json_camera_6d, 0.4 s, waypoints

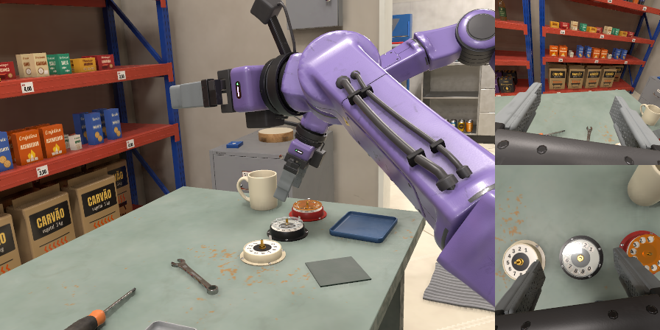R 94 52 1090, -32 87 39, 39 -25 89, 94. L -48 -94 626, -68 -4 73, 73 -17 67, 94. Camera 444, -6 -97 -25
{"right": {"position": [0.094, 0.052, 1.090], "rotation": [-0.864, -0.433, 0.257, 0.390, -0.251, 0.886], "gripper": 0.094}, "left": {"position": [-0.048, -0.094, 0.626], "rotation": [-0.098, -0.985, -0.142, 0.726, -0.168, 0.666], "gripper": 0.094}}

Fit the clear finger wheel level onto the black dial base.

{"right": {"position": [0.104, 0.022, 1.077], "rotation": [-0.866, -0.429, 0.259, 0.389, -0.251, 0.886], "gripper": 0.094}, "left": {"position": [-0.048, -0.094, 0.627], "rotation": [-0.098, -0.985, -0.141, 0.726, -0.168, 0.667], "gripper": 0.094}}
